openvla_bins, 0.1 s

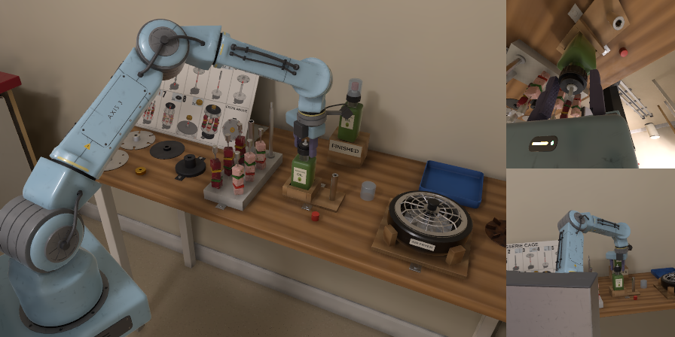R 144 -43 1046, 7 80 59, 55 47 -70, 48. Base. Camera 701, -1 -83 -56

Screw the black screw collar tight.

130 127 130 124 106 118 169 128 128 128
